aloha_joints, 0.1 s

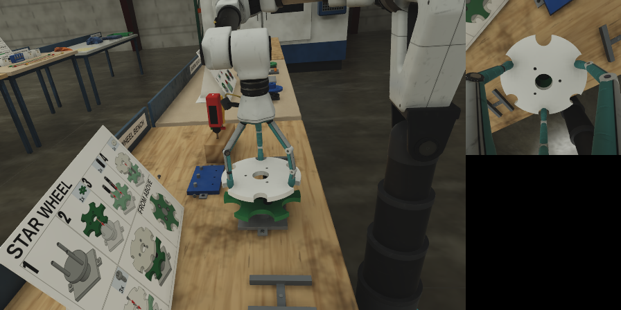R joints 91 20 -106 113 -95 75 58, 343 31 120, -1 0 -100, -83 -56 1, 144, tips 0 -77 199, 69 39 200, -68 40 200. Torso joints 478. Base. Camera 265 684 515, 19 -87 -45, -98 -17 -9
[1.591, 0.356, -1.850, 1.966, -1.657, 1.316, 1.020, 0.82, 0.000, -0.077, 0.199, 0.069, 0.039, 0.200, -0.068, 0.040, 0.200, 0.478, 0.000, 0.000, 0.000]

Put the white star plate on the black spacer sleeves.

[1.590, 0.356, -1.851, 1.964, -1.657, 1.314, 1.018, 0.78, 0.000, -0.079, 0.199, 0.069, 0.040, 0.200, -0.068, 0.041, 0.200, 0.477, 0.000, 0.000, 0.000]
